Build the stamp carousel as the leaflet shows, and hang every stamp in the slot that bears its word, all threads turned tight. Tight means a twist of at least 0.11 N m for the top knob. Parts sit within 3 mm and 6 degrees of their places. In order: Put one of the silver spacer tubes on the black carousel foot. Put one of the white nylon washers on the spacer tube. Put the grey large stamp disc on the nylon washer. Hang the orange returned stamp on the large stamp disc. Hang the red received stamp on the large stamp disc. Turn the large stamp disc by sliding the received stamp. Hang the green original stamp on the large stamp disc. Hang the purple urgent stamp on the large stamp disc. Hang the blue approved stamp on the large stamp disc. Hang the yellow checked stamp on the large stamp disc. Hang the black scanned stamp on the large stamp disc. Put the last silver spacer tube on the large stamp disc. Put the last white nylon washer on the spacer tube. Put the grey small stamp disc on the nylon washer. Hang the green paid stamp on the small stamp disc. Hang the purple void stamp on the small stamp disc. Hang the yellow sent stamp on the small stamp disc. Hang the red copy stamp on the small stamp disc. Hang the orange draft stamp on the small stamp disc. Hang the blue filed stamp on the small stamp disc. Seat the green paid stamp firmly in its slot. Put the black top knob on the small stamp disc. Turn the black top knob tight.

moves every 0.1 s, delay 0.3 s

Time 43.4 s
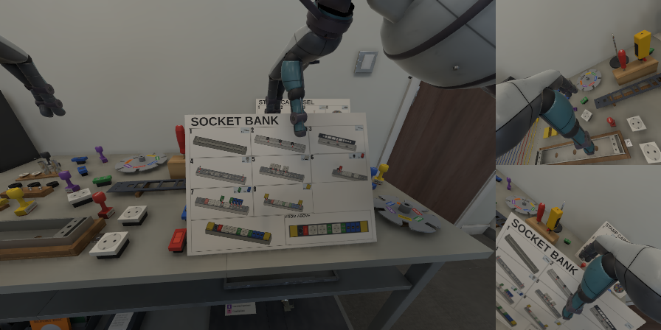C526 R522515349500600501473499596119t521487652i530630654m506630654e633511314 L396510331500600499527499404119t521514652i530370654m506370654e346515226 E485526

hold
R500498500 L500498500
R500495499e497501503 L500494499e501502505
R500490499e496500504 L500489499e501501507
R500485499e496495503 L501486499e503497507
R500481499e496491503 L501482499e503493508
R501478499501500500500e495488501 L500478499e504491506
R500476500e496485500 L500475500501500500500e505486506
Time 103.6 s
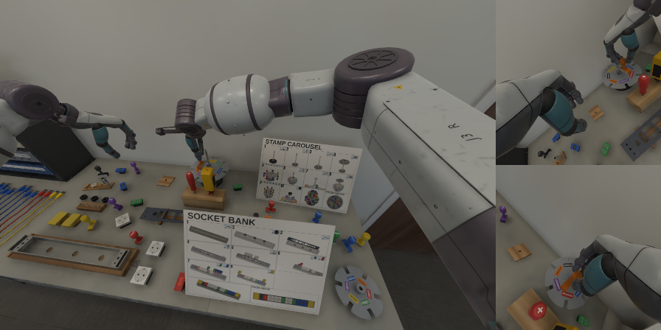C542 R443610398501600499472501596015t521541653i534577655m509575655e556526338 L383592376500600499469499405038t521471653i534413655m509413654e337563248 E500542

R470515511500481502500
R476520509501481502500e484530500
R484527507501481501500e491539499
R491533504501482501500t502510497m499496498e497548498
R496538502500482502500e501554496
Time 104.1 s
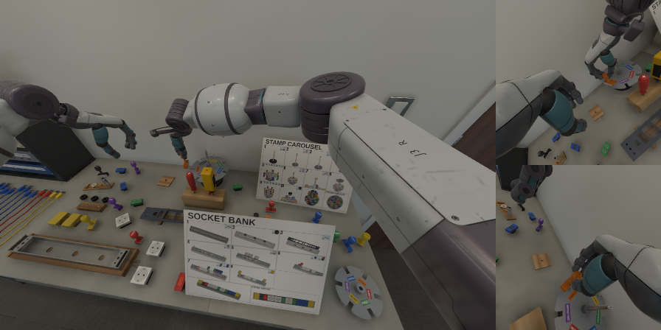C542 R424617404501600499440501580015t521541653i534577655m509575655e543538338 L383592376500600500469500405038t521471653i534413655m509413654e338563248 E500542

R500537501500483502500e501552493
R501529500501487501500e500537494
R499519498500491501500e495498500
R500511499500495500500e492471504
R502502502501499500500e495475503
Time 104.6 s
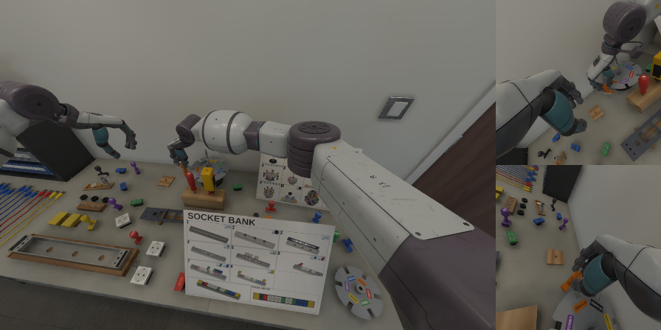C542 R421634405500600500418500557015t521541653i534577655m508575654e541562336 L383592376500600500469500405038t521471653i534413655m509413654e337563248 E500542

R502501501e499491501
hold
hold
hold
hold
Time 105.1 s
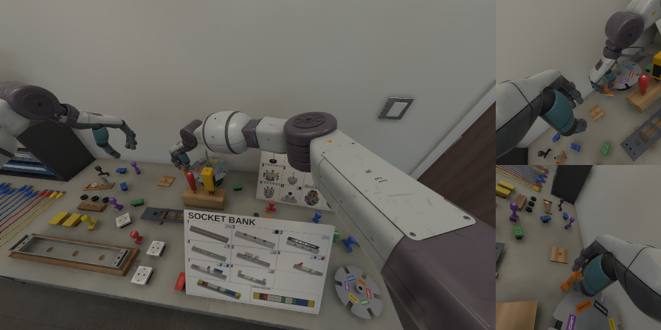C542 R421637405500600500416500554015t522541653i534578655m508575654e539554337 L383592376500600500469500405038t521471653i534413655m509413654e337563248 E500542

R507498502500500502500e510496501
R510497503501500504500e514492503
R508498503e509493502
hold
Ri498493498m500497499
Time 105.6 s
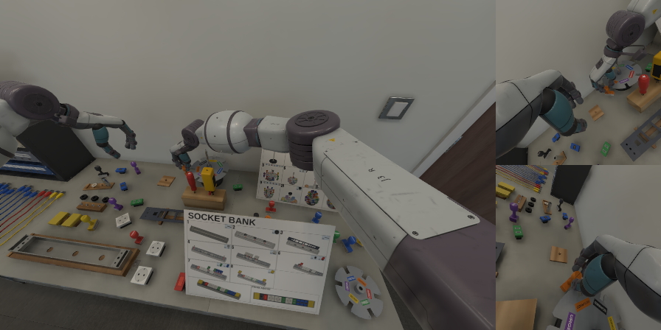C542 R424637406497600501416497554015t522541653i534578655m508575654e543552338 L383592376500600500469500405038t521471653i534413655m509413654e338563248 E500542

hold
R500500500500501500500
R501499500500504500500
R502499500500507501500
R503499500500510502500
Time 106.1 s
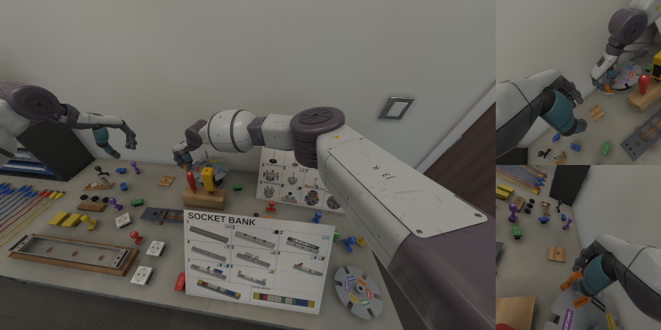C542 R424637406496600501416496554015t522541653i534578655m508575654e543552338 L383592376500600500469500405038t521471653i534413655m509413654e338563248 E500542

R504500500500511502500
R507499501500508501500
R510499501500505500500
R514501501
R514501499
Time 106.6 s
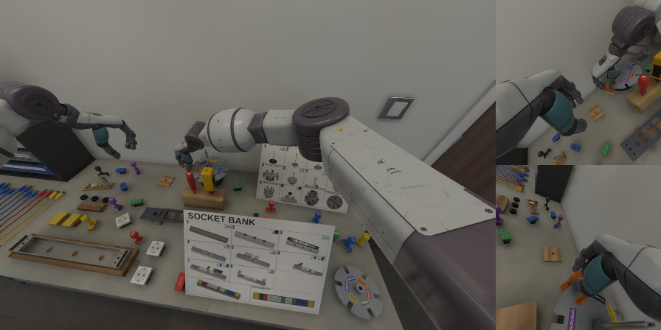C542 R426636407494600502426494567015t522541653i534578655m508575654e545546338 L383592376500600500469500405038t521471653i534413655m509413654e337563248 E500542

R512500492
R509500486
R505504489
R502508495t500510498
hold
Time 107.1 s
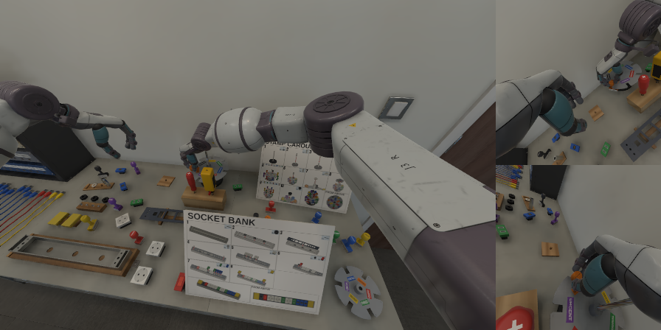C542 R432636404494600502427494568015t522541653i534578655m508575654e552543339 L383592376500600500469500405038t521471653i534413655m509413654e337563248 E500542

hold
hold
hold
Rt501507498i499495499m500498500 Lt500497500i500503500m500501500
R500501500t500502500i500498500m500499500 Li500503499
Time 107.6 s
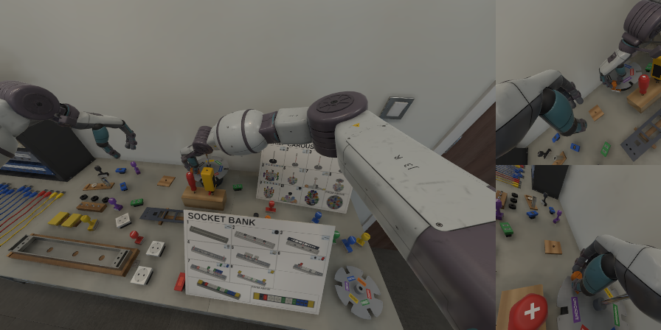C542 R433638403494600502427494568015t521541654i534578655m508575654e553544339 L383592376500600500469500405038t521471653i534413655m509413654e337563248 E500542

Rt500499500i500501500m500500499 Lt501493499i500504499m500503500
Rm500501500 Lt500499500i500501500m500502500
Rt500499500m500501500
Ri500501500m500502500
Rt500497500i500503500m500504500 Lt500501500
Rt501492500i500507500m500507500
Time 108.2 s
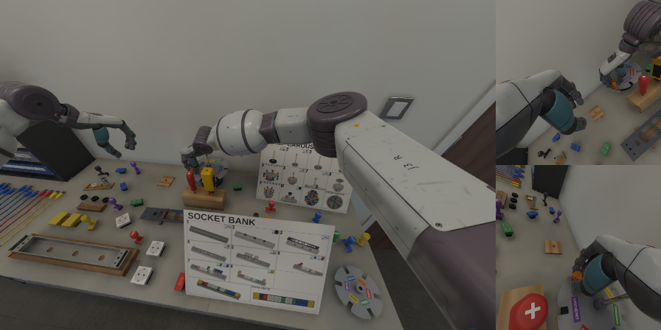C542 R433639403494600502427494568018t521539654i534579655m508576654e553544339 L383592376500600500469500405030t521467653i534416655m509416654e337563248 E500542

Rt501491499i500508499m500508500
Rt501494499i500505499
Ri500501500
hold
hold
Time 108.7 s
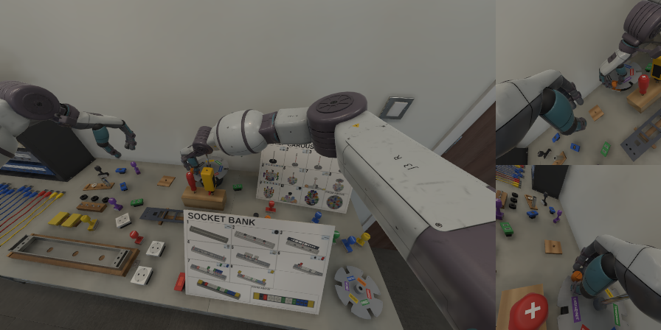C542 R433639403494600502427494568034t521531653i534586654m508584654e553544339 L383592376500600500469500405032t521468653i534416655m509416654e337563248 E500542

Ri500499500
Rm501500500
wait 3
R500498500
R499490501
R499480501
R503470500500501500500e506477500
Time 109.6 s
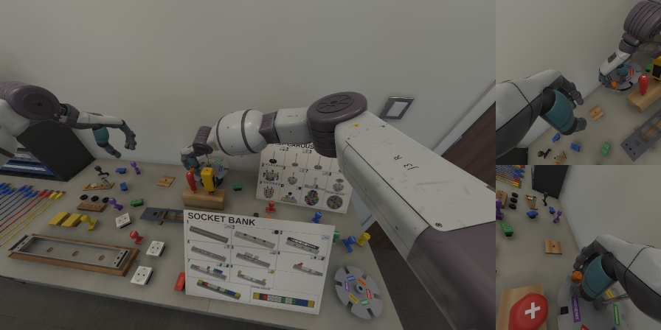C542 R433638403494600502427494568035t521530653i534586655m509586654e553544339 L383592376500600500469500405032t521468653i534416655m509416654e337563248 E500542

R509463497
R517457495500502500500
R524456493499503499500 L503500499
R527453494499503499500 L513499498500498500500
R528454493499503499500 L524500497500496500500
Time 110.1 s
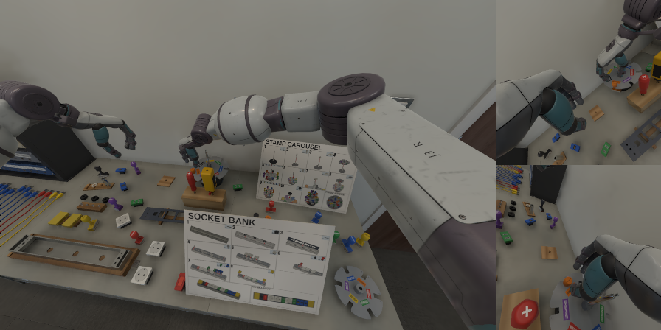C542 R437622402494600503428494570035t522530653i534586655m509586654e559532339 L383592376500600500469500405032t521468653i534416655m509416654e338563248 E500542

R531458492499503499500 L538500494500495500500
R535461491499503499500e535470489 L549500493500494500500
R541468490499504499500e538473487 L554500492500494500500
R547477489498504499500e543480485 L555499492500493500500
R550486487498503499500e544486484 L554499493500493500500
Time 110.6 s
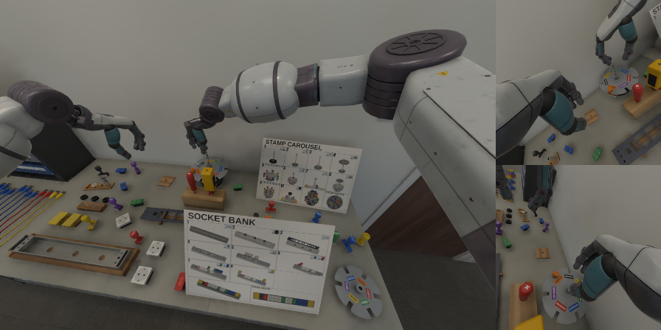C542 R453598398495600503433495574035t522530653i534586655m509586654e577515335 L399592374500600500476500403032t521468653i534416655m509416654e339566252 E500542

R552494487499503499500e546490482 L555500492499493500500
R552499487499503499500e545494481 L554500492500493500500
R552500487499503499500e545496479 L554500492500493500500
R552499486499503499500 L554499492500493501500
R553501485498503499500 L555501492499494501500e533515541
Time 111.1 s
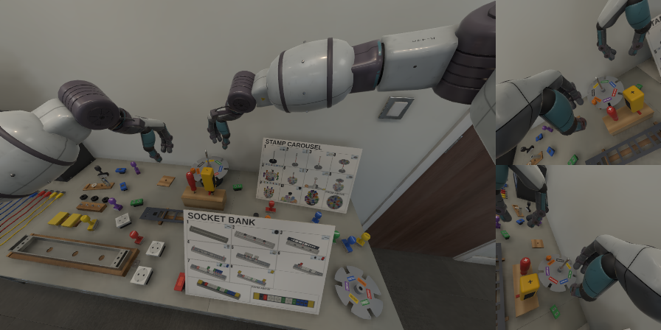C542 R480591391496600502438496578035t522530653i534586655m509586654e601508326 L428592370501600500490500401032t521468653i534416655m509416654e348575267 E500542

R553501486499503499500 L555500492499494500500e535512541
R552501487499503499500 L554500492500493500500
R552501487499503499500 L554501492500493501500
R552499487499503499500e539502467 L554499492500493501500e545507541
R552501486499504499500e537502466 L555500492499493500500e539490540
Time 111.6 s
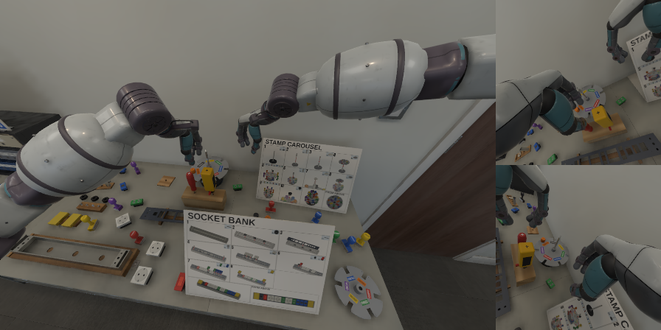C542 R509591384497600502442497582035t522530653i534586655m509586654e626508312 L458592366501600500503500400032t521468653i534416655m509416654e366584289 E500542

R552500486499503499500e536505464 L554503492499493500500e534475540
R552500486499503499500e535507463 L552508492500493500500e532469537
R551500487499503499500e533509461 L551517492500493500500e532470533
R551499487499503499500e531510460 L546526494500493500500e531472528
R552501487499503499500e529512459 L540535494499492500500e529476524
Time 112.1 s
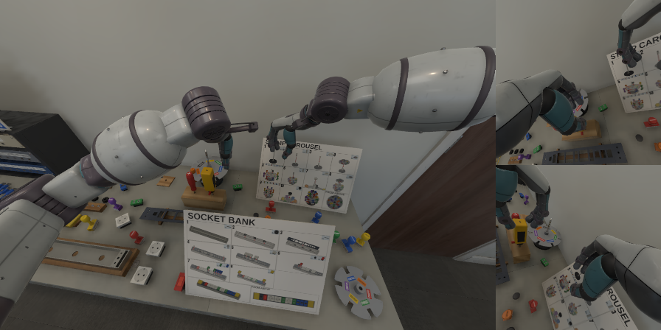C542 R538591377498600501448498585035t522530653i534586655m509586654e647511293 L488593362500600500517500402032t521468653i534416655m509416654e386577311 E500542

R551500486499503499500e528514458 L534541495499492499500e528482519
R551499487499503499500e525515457 L529544496500493499500e528500513
R550500487499503500500e522516458 L527545496500494500500e530519508
R546501488499503499500e519516461 L527546495500494500500e532529505
R536499491500503499500e513513470 L527544496501493500500e532528502
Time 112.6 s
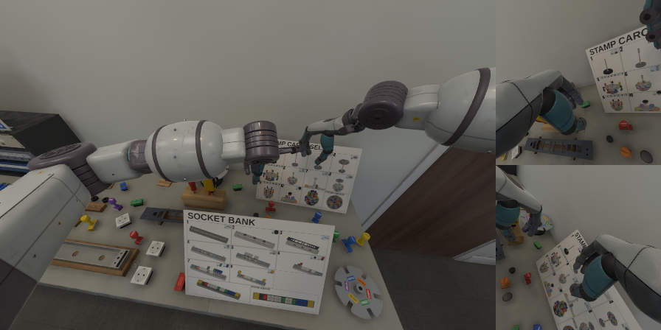C542 R566591370499600501453499588035t522530653i534586655m509586654e663519270 L509613360500600500532500405032t521468653i534416655m509416654e403568324 E500542

R525500494e508509479 L525543496501493500500e531527500
R513499497 L520534498500495499500e524521499
L513524498500497499500e516515499
L506512499
hold
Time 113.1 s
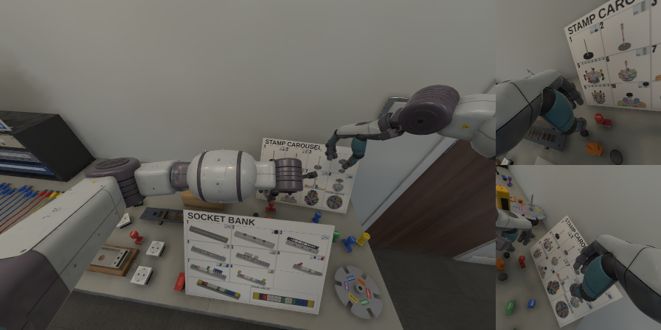C542 R584591365499600500456499590035t522530653i534586655m509586654e670525256 L522636358500600500543500410032t521468653i534416655m509416654e419582325 E500542

R500500500
hold
hold
hold
L504506503500499500500
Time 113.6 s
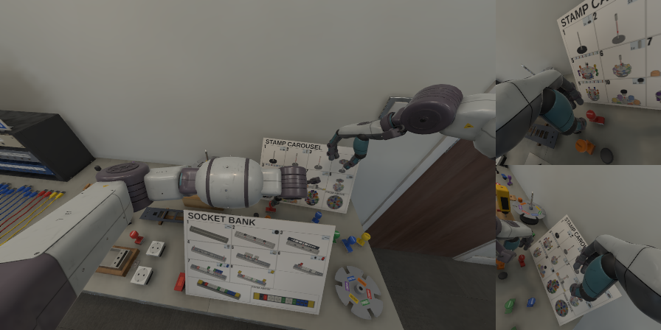C542 R584591365500600500456500590035t522530653i534586655m509586654e670525256 L524639358500600500544500410032t521468653i534416655m509416654e421584325 E500542

L508512504
L508518504500500501500
L506520503
L503518501e504506498
L501514500e501504498
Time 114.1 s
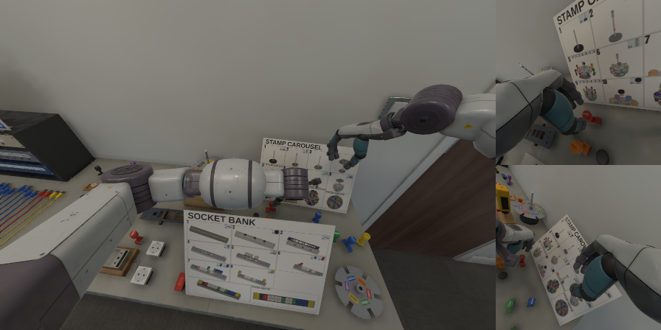C542 R584591365500600500456500590035t522530653i534586655m509586654e670525256 L527644359500600500544500410032t521468653i534416655m509416654e424586325 E500542

L500508500e500502499
hold
hold
hold
Lt500496500i500505500m500503500
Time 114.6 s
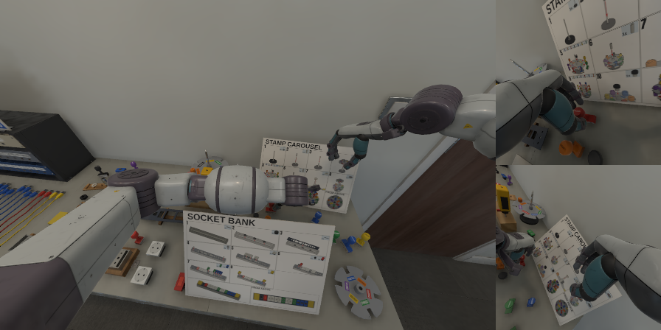C542 R584591365500600500456500590035t522530653i534586655m509586654e670525256 L527650359499600500544500410032t521468653i534416655m509416654e426589324 E500542

Lt500495500i500506500m500505500
Lt500495500i500506500
Lt500496500i500506500m500505500
Lt500496500i500506500m500505500
Lt500496500i500507500m500505500
Lt500501500i500501499m500502500
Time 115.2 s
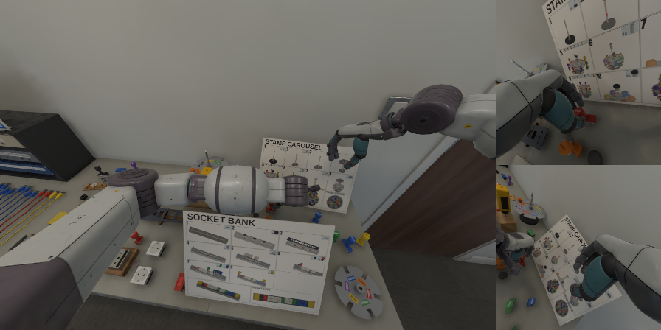C542 R584591365500600500456500590035t522530653i534586655m509586654e670525256 L527650359500600500544500410021t521463653i534423655m509421654e425588324 E500542

Lt500496499i499503499
Lt501492497i499503498m500502498
Lt501488497i499505499m500503498
L500494500t501490497
L500482500m500504499
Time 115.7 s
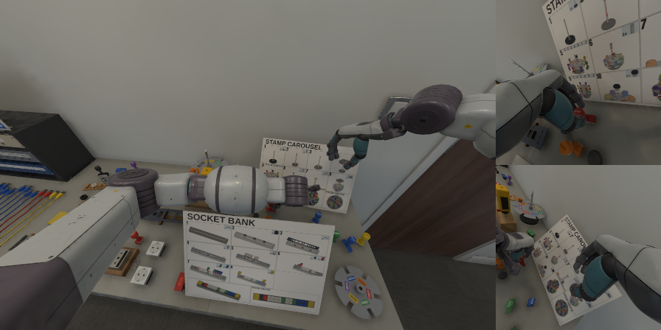C542 R584591365500600500456500590035t522530653i534586655m509586654e670525256 L527650359500600500544500410017t521462653i534426655m509424655e425588324 E500542

L494474505500497500500t501491498i499506498
L486473513500493500500e493487504
L476480522500489500500e489486503
L468490531500485500500e486478505
L462498535500483500500e484471507
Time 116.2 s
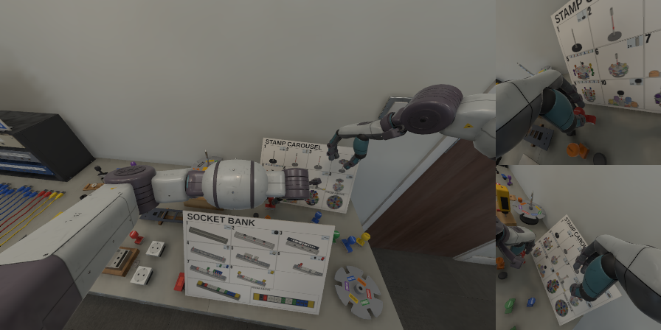C542 R584591365500600500456500590035t522530653i534586655m509586654e670525256 L524641362500600500549500413016t521461653i534426655m509424654e424585325 E500542

L461500535500483500500e484473505
L458500531500483500500e483476502
L454499525500483500500e480475501
L451499518500483500500e478470501
L449500512500483500500e476467499
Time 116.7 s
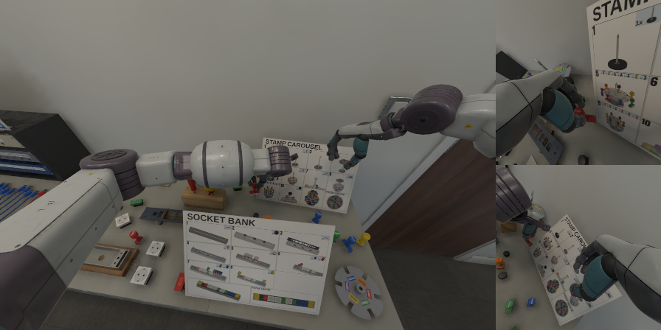C542 R584591365500600500456500590035t522530653i534586655m509586654e670525255 L504639379500600500573500431016t521461653i534426655m509424654e415572327 E500542

L449498507500483500500e474477495
L450499503500484500500e473492490
L457501501499486500500e476501489
L468498502499490500500e483499492
L481501501500494501500
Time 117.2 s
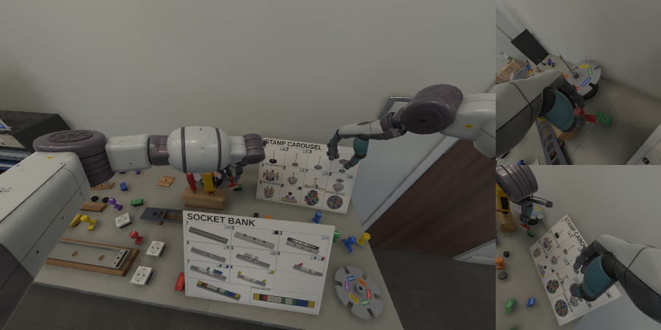C542 R584591365500600500456500590035t522530653i534586655m509586654e670525256 L476638384501600501591500458016t521461653i534426655m509424654e401560324 E500542

L492500501500497501500
hold
hold
hold
hold
